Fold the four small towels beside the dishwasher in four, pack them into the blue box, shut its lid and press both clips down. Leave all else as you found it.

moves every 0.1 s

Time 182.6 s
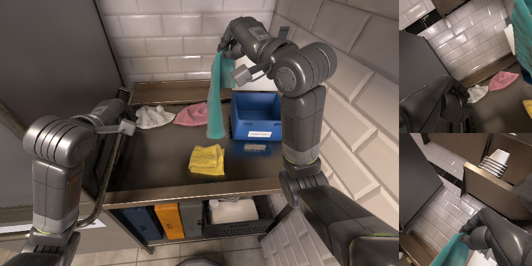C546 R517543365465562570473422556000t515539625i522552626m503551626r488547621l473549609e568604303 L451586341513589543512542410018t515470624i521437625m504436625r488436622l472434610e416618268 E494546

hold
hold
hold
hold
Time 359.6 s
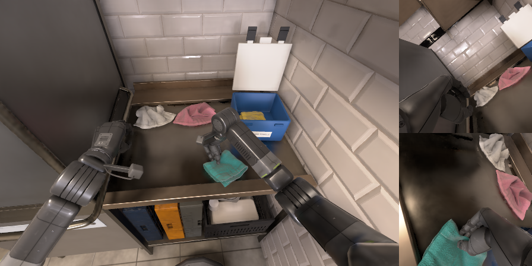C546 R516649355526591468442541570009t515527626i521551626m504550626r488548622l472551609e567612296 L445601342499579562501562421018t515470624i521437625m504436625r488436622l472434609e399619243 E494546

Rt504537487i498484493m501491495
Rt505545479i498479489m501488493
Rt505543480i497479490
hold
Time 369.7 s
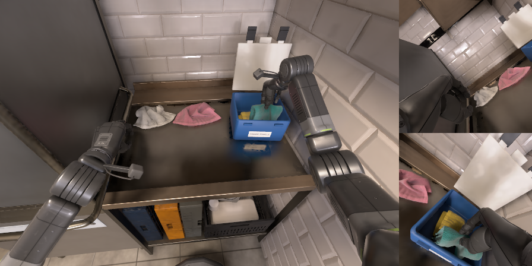C546 R569610397500600495503505600005t512533625i522552626m506554628r487548623l472549609e583592306 L445601341499579562501562421018t515470624i521437625m504436625r488436622l472434609e399619243 E494546

R500517499498500501500
R500516504
R500512510
R500510513501500499500
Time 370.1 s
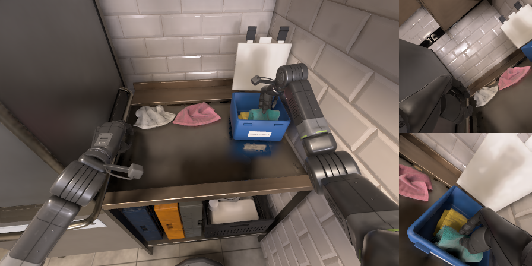C546 R569617400499600493503507600005t512533625i522552626m506554628r487548623l472549609e582593306 L445601341499579562501562421018t515470624i521437625m504436625r488436622l472434609e399619243 E494546

R500508516503500499500
R500507518503500500500
R500507518504500500500
R501508518505501500500
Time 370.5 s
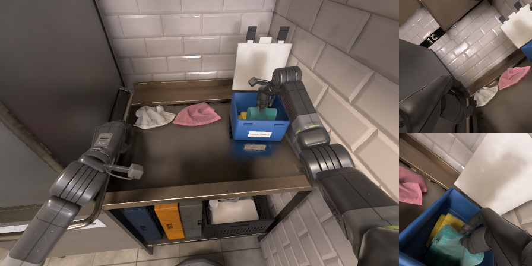C546 R569621408500600498503502600005t512534625i522552626m506554628r487548623l472549609e578590309 L445601341499579562501562421018t515470624i521437625m504436625r488436622l472434609e399619243 E494546

R501509517505501500500
R500510517505500500500
R501510516506500499500
R501512515506500499500
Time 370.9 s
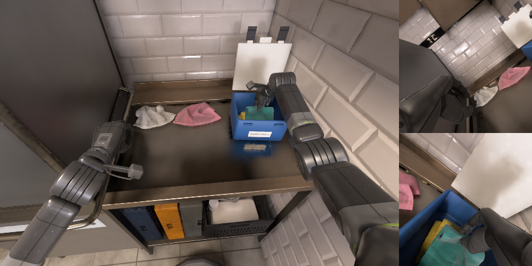C546 R570626416500600506503494600005t512534625i522553626m506554628r487548623l472549609e574587311 L445601341499579562501562421018t515470624i521437625m504436625r488436622l472434609e399619243 E494546

R500513514506500500500
R500514513507500500500
R500516511506500500500
R500516510505500500500
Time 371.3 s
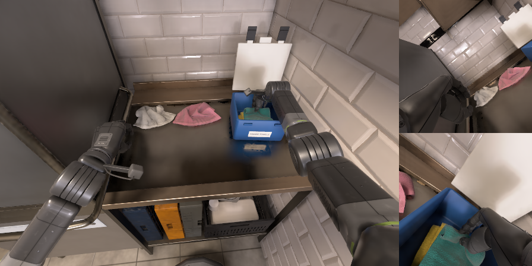C546 R570634422500599514503486599005t512534625i522553626m506554629r487548623l472549609e571585313 L445601341499579562501562421018t515470624i521437625m504436625r488436622l472434609e399619243 E494546

R500512507504500500500i496476489
R500508503503500500500
Rm499482490
R501500499t508540480
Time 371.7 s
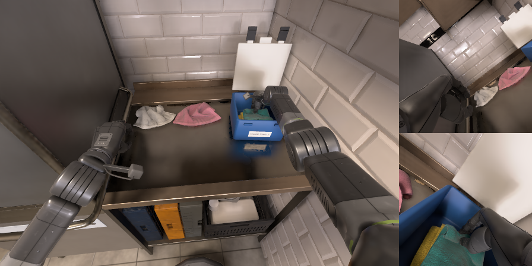C546 R570637424500599517503483599005t511534625i522553626m504554629r487548623l472549609e568582315 L445601341499579562501562421018t515470624i521437625m504436625r488436622l472434609e399619243 E494546

hold
R500499499t508541480
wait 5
R500499499t508540481
R500500499t507530487i498484493m503489493r500503500l499504501
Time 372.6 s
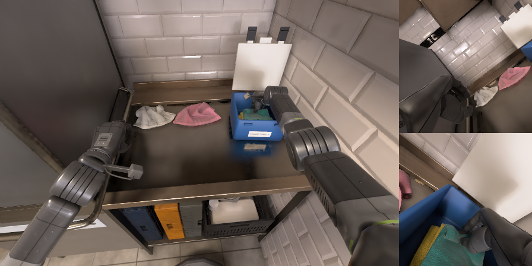C546 R570637424500599517503483599004t512534625i522553626m502554628r487548622l472549609e568581315 L445601341499579562501562421018t515470624i521437625m504436625r488436622l472434609e399619243 E494546

R500501499t504511496i499499498m502501496r500510500l500508500
R500501499t503497499i498510500m501510499r500513500l500515500
R499500499t501494500i495510499m501511499l500512500
R499500499t502492500i496510498m501508497r500508499l500507500
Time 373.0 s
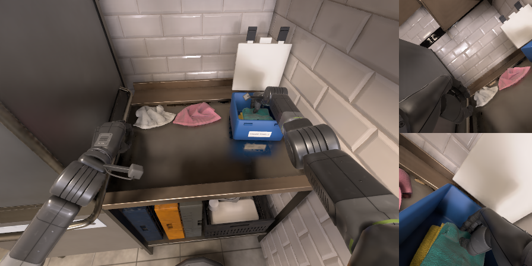C546 R570638424500599517503483599014t514533624i522561626m503563627r487560622l472562609e567580315 L445601341499579562501562421018t515470624i521437625m504436625r488436622l472434609e399619243 E494546

R500501498t502494501m501503498r500505499l500505500
Rt501495500i500502500m500500499
Ri501499500m500499500
Rt500505499i501499500r500498500l500498500
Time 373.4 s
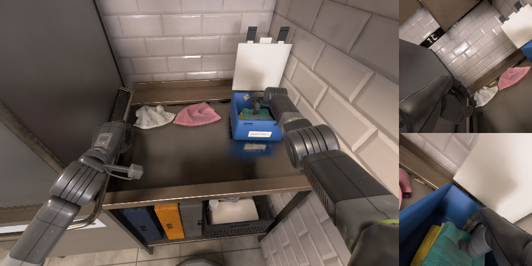C546 R570638424500599517503483598023t515528624i521566625m504565625r487565621l472567609e567581315 L445601341499579562501562421018t515470624i521437625m504436625r488436622l472434609e399619243 E494546

Rt501513497i500497499m500499499
Rt502520495i500493498m500497499
Rt502520494i500492498m500496499
R500498498t501512496r500499500
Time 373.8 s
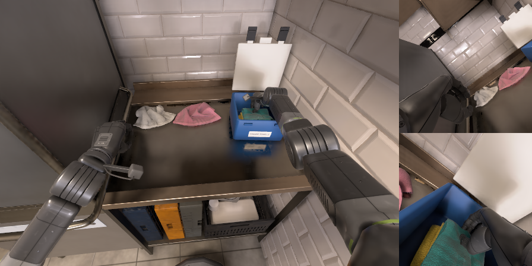C546 R570638424500599517503483599006t517542621i521562624m504563624r487562621l472564609e567581315 L445601341499579562501562421018t515470624i521437625m504436625r488436622l472434609e399619243 E494546

Rt500506498i500496499r500498500l500498500
Rt499501500i500497500m500499500
Rt499498501i500499500r500498500l500498500
Rt499497501
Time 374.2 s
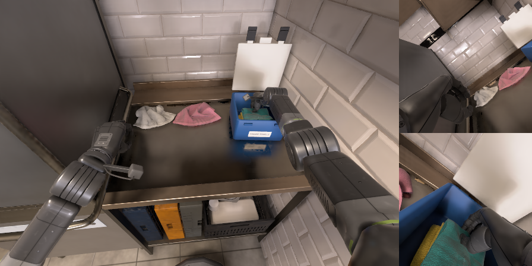C546 R570638424500599517503483598007t516541622i521563625m504563624r487560621l472562609e568582315 L445601341499579562501562421018t515470624i521437625m504436625r488436622l472434609e399619243 E494546

R500495498t499496501i500501500r500498500l500498500
R500489497t499496501m500500501
R500484495t499496501
R500479494
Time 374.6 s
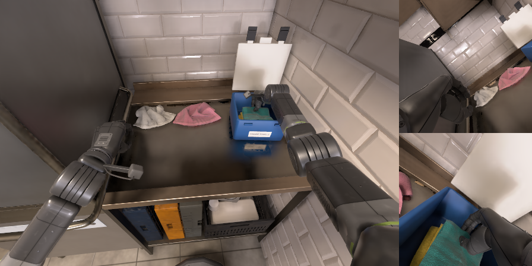C546 R570634423500599517503483598012t515536623i521563625m504563625r487559621l472561609e570585313 L445601341499579562501562421018t515470624i521437625m504436625r488436622l472434609e399619243 E494546

R498476493
R497475492t500499501
R496476491499499500500t500494501i500501501m500501500r500506500l500506500
R495476491498499500500
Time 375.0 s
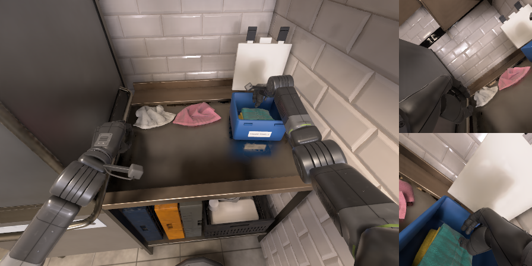C546 R568623420500599516502484599016t515533624i521564625m504563625r487561621l472563609e574589311 L445601341499579562501562421018t515470624i521437625m504436625r488436622l472434609e399619243 E494546

R495477491498499500500
R495477491498499500500m500501500
R495480492499499500500
R496484494
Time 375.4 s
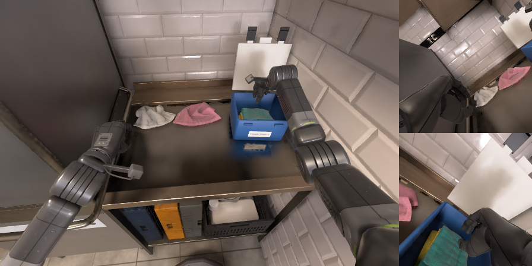C546 R566615417500599515501485599020t515530624i521565626m504564625r487565621l472567609e575589310 L445601341499579562501562421018t515470624i521437625m504436625r488436622l472434609e399619243 E494546

R498491496499499500500
hold
hold
hold
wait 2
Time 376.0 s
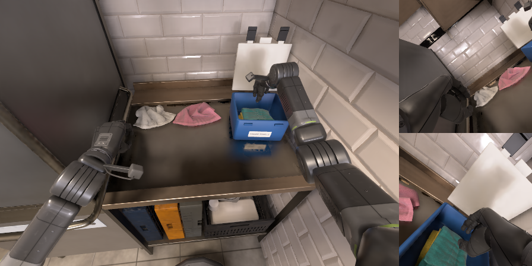C546 R566613416500599514500486599020t515530624i521565626m504564625r487565621l472567609e576588310 L445601341499579562501562421018t515470624i521437625m504436625r488436622l472434609e399619243 E494546

R491498496500499500500t500497500i500502500m500502500r500503500l500503500
R480497494499498500500t500492500i500508500m500508500r500508500l500508500
R471496492499497500500t500486500i500513500m500513500r500511500l500513500
R466495490499497500500t500483500i500516500m500515500r500512501l500515500
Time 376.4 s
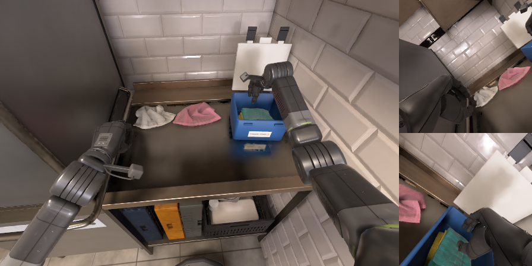C546 R558613414499599513497487599034t515523624i521572626m504571626r487572621l472574610e573590310 L445601341499579562501562421018t515470624i521437625m504436625r488436622l472434609e399619243 E494546

R465496489498497500500t500482500i500517500m500517500r500514501l500516499e491503501
R464496489498496500500t500487500i500512500m500513500r500514500l500511499
R465497490498496500500
R464500490498496500500r500506499
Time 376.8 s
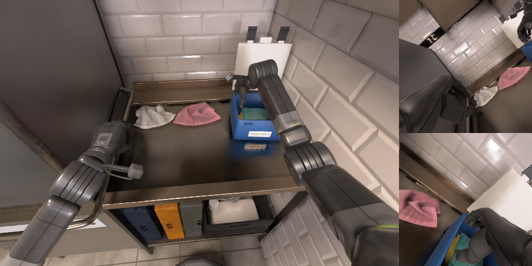C546 R543611410499600510492490599068t515505624i521588626m504589626r487588622l472590609e568591311 L445601341499579562501562421018t515470624i521437625m504436625r488436622l472434609e399619243 E494546

R465504492498497500500l500501500
R465509493497498500500r500501500
R466512494497498500500l500501500
R467513495497498500500
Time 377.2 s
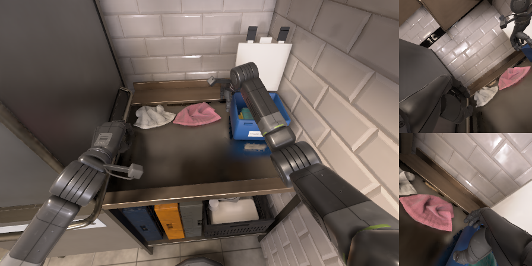C546 R527615407499600506488494599070t515504624i521589626m504589626r487590622l472591608e560592311 L445601341499579562501562421018t515470624i521437625m504436625r488436622l472434609e399619243 E494546

R467514496498499500500
R467514496498499499500
R467516496498498499500
R470516496498498500500
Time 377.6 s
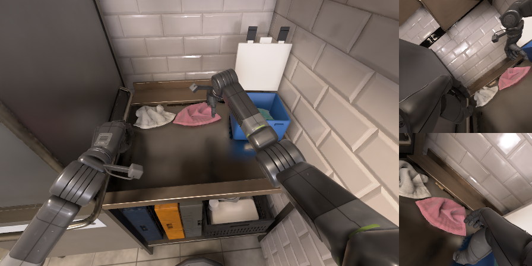C546 R512622405500600502486498599070t515504624i521589626m504589626r487590622l472592608e551591311 L445601341499579562501562421018t515470624i521437625m504436625r488436622l472434609e399619243 E494546

R473520496498498500500
R476524497498499500500e484494501
R481528497498499500500e489492503
R485531498498499500500e490490503
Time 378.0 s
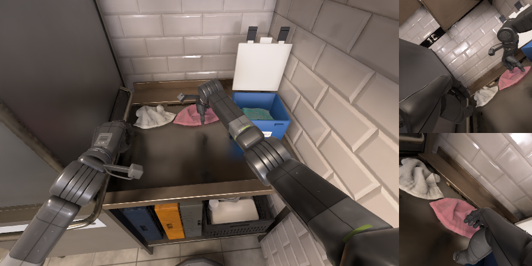C546 R502633404501600498484502599070t515504624i521589626m504589626r487590622l472592608e544589312 L445601341499579562501562421018t515470624i521437625m504436625r488436622l472434609e399619243 E494546

R489533499498499500500e487488502
R492532499e483488502
R496525499e486491501
R500516499e490494500
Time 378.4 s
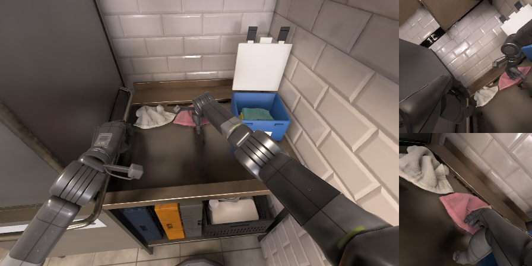C546 R497647403501600496483504598070t515504624i521589626m504589626r487590622l472592608e538584313 L445601341499579562501562421018t515470624i521437625m504436625r488436622l472434609e399619243 E494546

R502507499e495497500
R501501499
Ri500501499
hold
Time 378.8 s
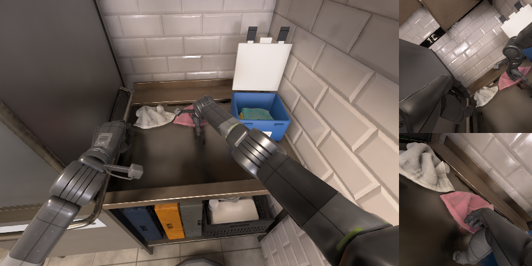C546 R497649404501600497483503598070t515504624i521589626m504589625r487590622l472592608e536583313 L445601341499579562501562421018t515470624i521437625m504436625r488436622l472434609e399619243 E494546

R501500498
R501499494
R500499488
R499500481e528520496
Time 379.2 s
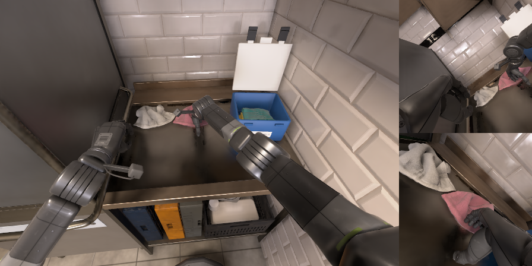C546 R497649402501600497483503598071t515504624i521590625m504590625r487590622l472592608e541587312 L445601341499579562501562421018t515470624i521437625m504436625r488436622l472434609e399619243 E494546

R499500476e529518496
R498501475
R498500476m501500500
R498500476i500499501
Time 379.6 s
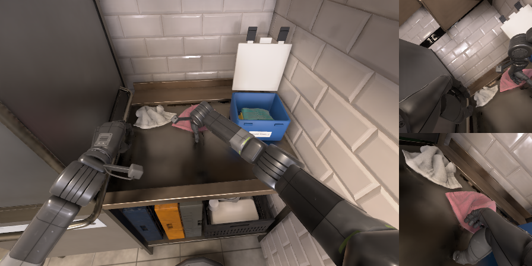C546 R496649392501600497483503598071t515504624i521590625m504590625r487590622l472592608e552595309 L445601341499579562501562421018t515470624i521437625m504436625r488436622l472434609e399619243 E494546

R498500476
R498500477m500499500
R498500477
R498500477
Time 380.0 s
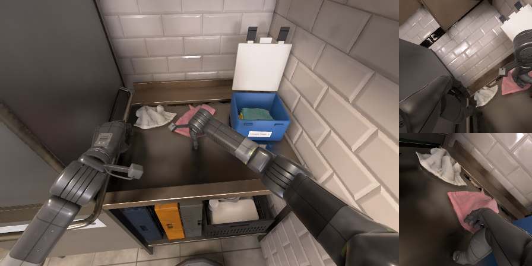C546 R494649382501600497483503598071t515504624i521590626m504590625r487590622l472592608e558601306 L445601342499579562501562421018t515470624i521437625m504436625r488436622l472434609e399619243 E494546

R498500478m500499500
R498500483
R500500488m500499500
R501500494
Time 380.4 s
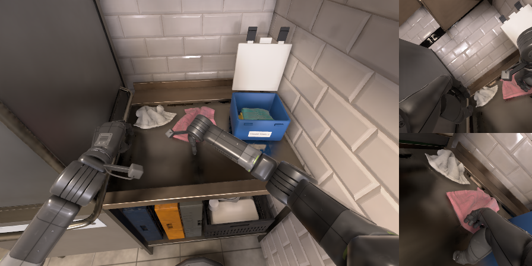C546 R493649375501600497483503598071t515504624i521590626m504590625r487590622l472592608e561604303 L445601342499579562501562421018t515470624i521437625m504436625r488436622l472434609e399619243 E494546

Ri500498500
hold
Rm499499500
hold
Ri500499499 Le512509498
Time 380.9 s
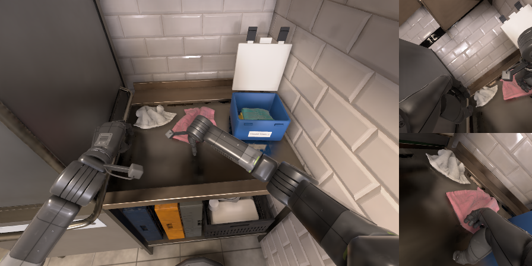C546 R493649374501600497483503598070t515504624i521589626m504589625r487590622l472592608e561604303 L445601342499579562501562421018t515470624i521437625m504436625r488436622l472434609e399619243 E494546

Le527519495
Le535521493
Le537519494
Le538517495
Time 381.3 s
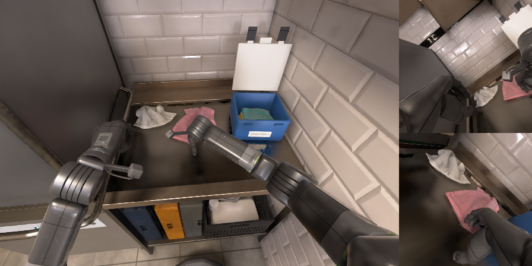C546 R493649374501600497483503598069t515504624i521588625m503589625r487590622l472592608e561604303 L445601341499579561501561421018t515470624i521437625m504436625r488436622l472434609e412627241 E494546

Ri500500501 Le539515496
Rm501500501 Le540513497
Le532509498
Ri500501500
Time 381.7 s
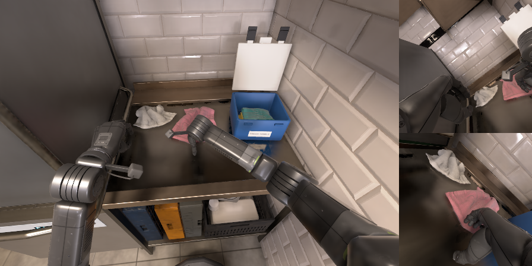C546 R493649374501600497483503598070t515504624i521589626m504589626r487590622l472592608e560604303 L445601342499579562501562421018t515470624i521437625m504436625r488436622l472434609e428632239 E494546

Rm500501500
hold
Rm500501500
Rt500501500m500499500l500499500 Lt500502500i500499500m500499500r500499500l500498500
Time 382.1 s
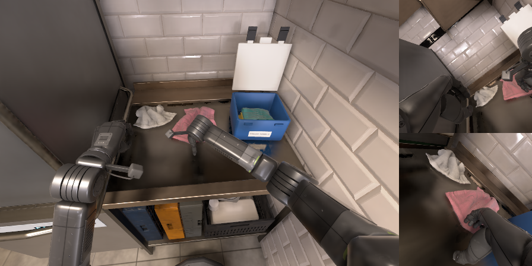C546 R493649374501600497483503598070t515504624i521589625m504589625r487590622l472592608e561604303 L445601342499579562501562421018t515470624i521437625m504436625r488436622l472434609e429633239 E494546

R501498500t500506500i500494500m500494500r500494500l500494501 L503500504498501500500i500498500m500498500r500498500
R502496500t500512500i500488500m500488500r500488500l500489501 L506502512494502500500e487493522
R503492501t500512500i500488500m500488500r500488500l500487500 L510504520490503501500e485488535
R503489501t500511500i500488500m500488500r500488500l500489500 L512506526487503501500
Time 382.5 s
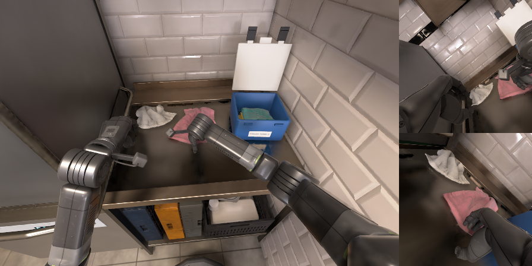C546 R494647374501600497483504598047t515515624i521578625m504577625r487579622l473578609e561604304 L448603348500585552498552415022t515471624i521435625m504435625r488434622l472433609e425630248 E494546

R503487500t500510500i500488500m500488500r500488500l500489500 L514507529485504501500
R504488500t500509500i500489500m500490500r500489500l500495500 L516506529485505501500e495480545
R505488500t500509500i500495500m500495500r500495500l500495500 L515507528486505501500e492477542
R506489501t500503500i500497500m500497500r500497500l500496500 L513509527486504500500e500479537
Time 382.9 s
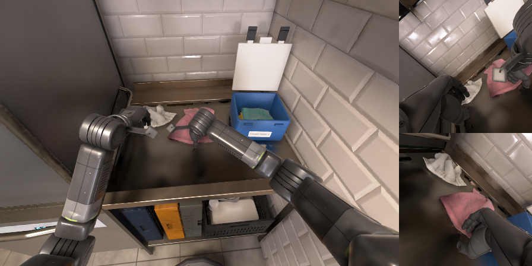C546 R496642375501600497483503598026t515526625i521567625m504567625r487568622l473571609e563602304 L454608360502595531492531405022t515472624i521435625m504435625r488434622l472433609e424622267 E494546

R509491503t500503500l500497500 L513512526488504500500e501481530
R513494506501500500500t500505498i500495499m500497499 L512514524492504501500e496483522
R517496509502500501500t500502500i500499500m500499500r500499500 L511518523495504501500e499488515
R520497511502500501500 L510520522497504501500e502491512
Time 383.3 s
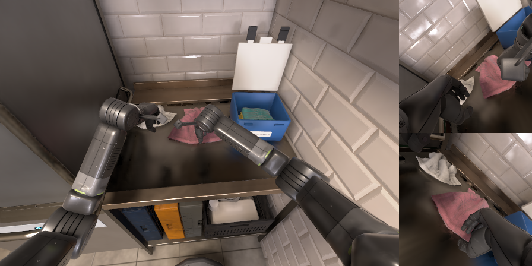C546 R502640378500600498483502598020t515529624i521564625m504565625r487566622l473568609e566601304 L459615370502598519486519403022t515472624i521435625m504435625r488434622l472433609e424614278 E494546

R521497511502500500500 L511522521497504501500e498488512
R521498511502500500500 L510522521497504500500e500488513
R520498512502500501500 L509522522496504500500e502487515
R521498512502500500500 L509522522496504501500e503485517
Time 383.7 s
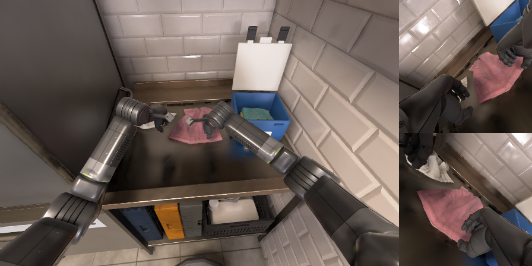C546 R511640384499600501483499598022t515528624i521565625m504565625r487566622l473568609e572600304 L463626380502599512479512403022t515472624i521435625m504435625r488434622l472433609e424609284 E494546

R521497512502500500500 L509521522497503501500e508485516
R521498512502500500500 L509521521497503501500
R519501510502500501500 L509523520497504501500
R516505508502500501500 L508524517497504500500
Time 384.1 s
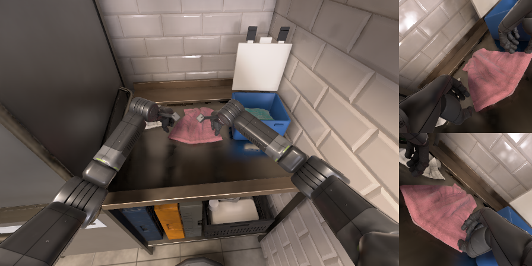C546 R519641389499600504483496598022t515528625i521565625m504565625r487566622l473568609e576599304 L467637389501600506474506404022t515472624i521435625m504435625r488434622l472433609e429603291 E494546

R511511506502500500500 L506526513498502500500
R506517503e500502499 L505528509
R503519500 L502525505
R501515499 L501518502
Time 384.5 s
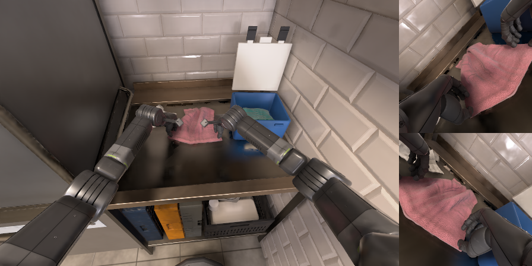C546 R522648391499600505483495598022t515528624i521565625m504565625r487566622l473568609e577600302 L468648393501600505473505404022t515472624i521435625m504435625r488434622l472433609e436600293 E494546

R499508499 L500509500
R499502499
L499502498
hold
Ri500499500m500499500r500499500l500499500 Li500499500r500501500l500501500
Rt500505500i500495500m500495500r500495500l500495500 Lt500496500i500504500m500504500r500505500l500506500
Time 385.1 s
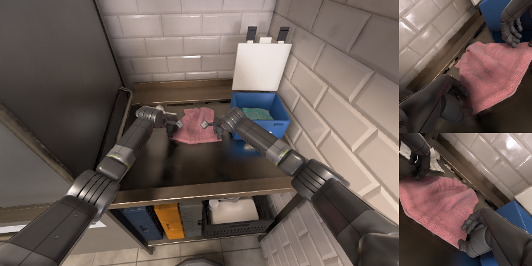C546 R522649391499600505483495598021t515529624i521565625m504565625r487566622l473568609e576601303 L469649394501600505473505404021t515471624i521435625m504435625r488434622l472433609e437600294 E494546

hold
Rt500505500i500494500m500495500r500495500l500495500 Lm500505500r500505500l501506500
Rt500505500i500494500m500495500r500494500l500495500 Lt500497500i500504500m500505500r500505500l501506500
Rt500504500i500494500m500495500l500495500 Li500504500m500505500r500505500l500506500
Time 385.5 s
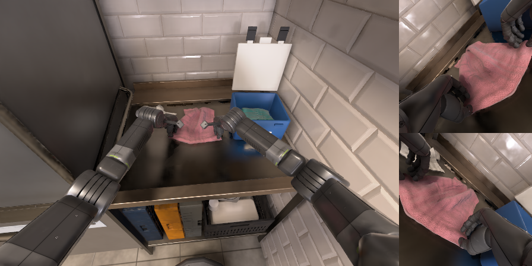C546 R522649391499600505483495598010t515534624i521559626m504559626r487560622l473562609e576601303 L469649394501600505473505404013t515467624i521439625m504440625r488440622l473440610e437600294 E494546

Rt500505500i500494500m500495500r500494500l500495500 Lt500497500i500504500m500505500r500506500l500506500
Rt500505500i500493500m500494500r500494500l500495500 Li500504500m500505500r500506500l500506500
Rt500505500i500493499m500494500r500494500l500495500 Lt500497500i500504500m500505500r500506500l500506500
Rt500506500i500492498m500494500r500494500l500494500 Lt500497501i500505500m500505500r500506500l500505500
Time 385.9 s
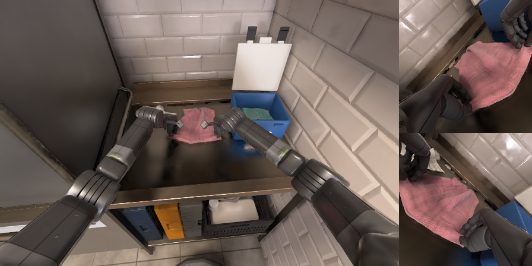C546 R522649391499600505483495598002t515537625i521554627m504553626r487552622l473556609e576601303 L469649394501600505473506404005t515465624i521443625m504445626r488447622l472448610e437600294 E494546

Rt500502499m500493499r500495500l500494500 Lt500497501i500505500m500505500r500506500
Rt502519494i499488496m500494497l500495500 Lt500495501i500506500m500506500
Rt504533485i498481492m501491494 Lt501493499i500507499m500506499
Rt505542479i497477489m501489493 Lt501497499i500508498
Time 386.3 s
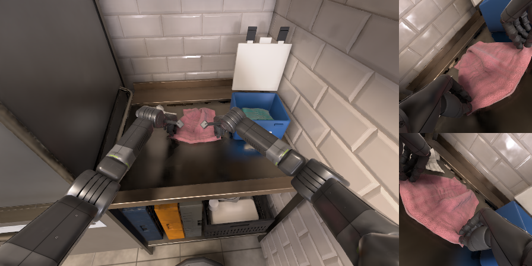C546 R522649391499600505483494598000t515538625i521551626m504550626r487547622l472549610e576601303 L469649394501600506473506404001t515463626i521446627m504449627r488453622l472451610e437600294 E494546

Rt505540479 Lt502481494i499511496m500507497
Lt504467486i498517493m501510495
Rt506538479 Lt505458479i497522489m501512493
Ri497477489
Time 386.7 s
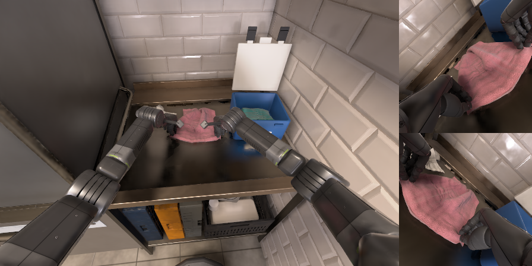C546 R522649391499600505483495598000t514540625i522551626m502549625r487547622l473549610e576601303 L469649394501600506473506404000t515460625i522447626m505451626r488453622l472451610e437600294 E494546

L499503498
hold
hold
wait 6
Re494508496
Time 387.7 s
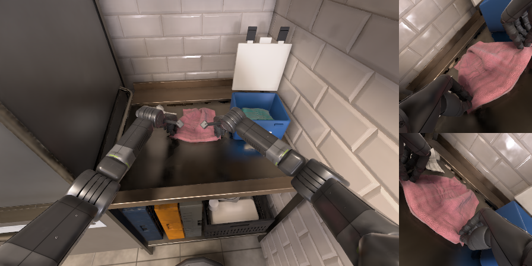C546 R522649391499600505483495598000t514541625i522551626m502549625r487547622l473549610e576601303 L469649394501600506473506404000t516460625i523447627m508450627r488453622l472451610e437600294 E494546

Re488515492
Re484517490
Re483516490
Re482515491
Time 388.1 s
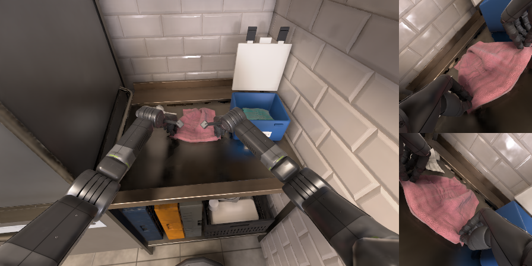C546 R522649391499600505483495598000t514541625i522551626m502549625r487547622l473549610e570607299 L469649394501600506473506404000t516460625i523447627m508450627r488453622l472451610e437600294 E494546

Re480514491
Re482512492
hold
hold
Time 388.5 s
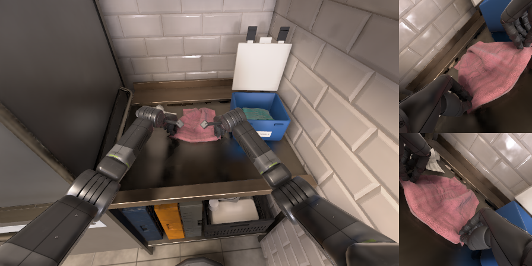C546 R522649391499600505483495598000t514541625i522551626m502549625r487547622l473549610e564611296 L469649394501600506473506404000t516460625i523447627m508450627r488453622l472451610e437600294 E494546

hold
hold
Le505502499
Le509504498
Le510505498
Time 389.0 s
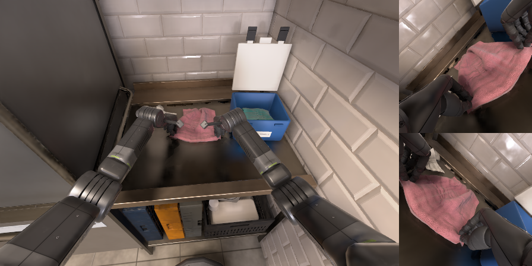C546 R522649391499600505483495598000t514541625i522551626m502549625r487547622l473549610e564611296 L469649394502600506473506404000t517460625i523447627m508450627r488453622l472451610e439601294 E494546

hold
hold
R500491500500500500500 L498493497500498500500
R499480500501499500500e505495504 L496482496501496500500
